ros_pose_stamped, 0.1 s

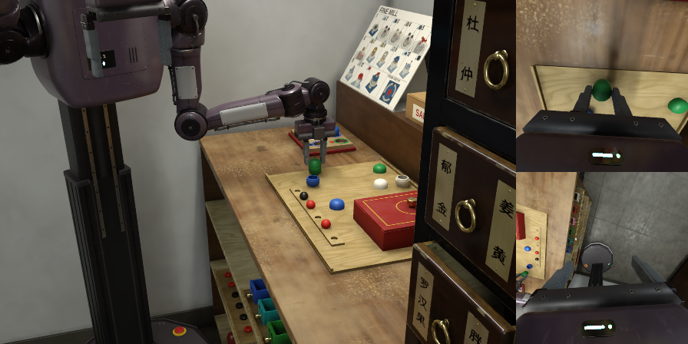R 522 -125 1341, 0 0 -100, 0 -100 0, 110. L 241 532 914, 0 0 -100, 41 91 0, 38. Base. Camera 1365 -494 1521, -74 54 -39, 60 80 -4
right_pose: {position: {x: 0.5224, y: -0.1253, z: 1.3414}, orientation: {x: 1.000, y: 0.000, z: -0.001, w: 0.001}}
right_gripper: {position: 0.1100}
left_pose: {position: {x: 0.2411, y: 0.5315, z: 0.9135}, orientation: {x: 0.212, y: 0.977, z: 0.000, w: 0.001}}
left_gripper: {position: 0.0376}
base: {forward: 0.0000, left: 0.0000, turn_left: 0.000}

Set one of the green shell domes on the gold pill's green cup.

right_pose: {position: {x: 0.5226, y: -0.1254, z: 1.3413}, orientation: {x: 1.000, y: 0.000, z: -0.001, w: 0.001}}
left_pose: {position: {x: 0.2415, y: 0.5316, z: 0.9105}, orientation: {x: 0.212, y: 0.977, z: 0.000, w: 0.001}}
left_gripper: {position: 0.0357}
base: {forward: 0.0002, left: 0.0000, turn_left: 0.000}
